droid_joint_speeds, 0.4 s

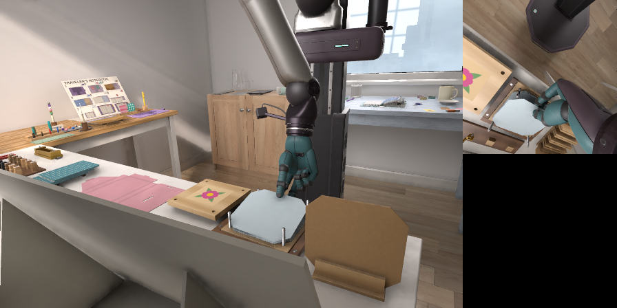R joints 18 77 21 119 23 -38 149, 434 18 46, 84 -6 -54, -53 11 -84, 3, tips 15 37 125, 24 53 126, 7 56 126, -10 43 56, -22 42 51. Torso joints 857. Base. Camera 974 199 331, -83 -46 -31, -46 88 -6

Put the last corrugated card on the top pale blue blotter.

[0.00, 0.00, 0.00, 0.00, 0.00, 0.00, 0.00, 0.86, 0.000, -0.003, -0.003, -0.004, 0.004, -0.003, -0.003, 0.004, -0.003, 0.000, -0.005, 0.018, 0.001, -0.005, 0.019, 0.000, 0.000, 0.000, 0.000]
